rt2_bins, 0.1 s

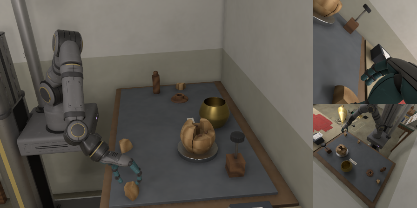R 340 -388 71, 19 -7 -98, 93 -29 21, 46, tips 12 10 105, 18 69 106, 3 69 106. Base. Camera 415 -1100 694, 3 89 -46, 100 -6 -5

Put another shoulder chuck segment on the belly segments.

0 128 128 122 128 128 128 108 128 128 128 128 128 128 128 128 128 128 128 128
